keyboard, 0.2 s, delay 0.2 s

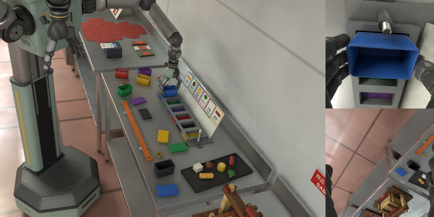R -287 552 1011, 0 100 0, 51 0 86, 126, tips 0 -75 145, 23 74 147, 0 74 147, -23 74 147. L 155 1028 1650, 0 100 -1, 94 0 34, 81, tips 0 53 145, 23 -46 146, 0 -46 146, -23 -46 146. Base. Camera 1101, 6 58 81, 99 -11 0

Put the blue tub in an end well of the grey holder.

L> f5 x15
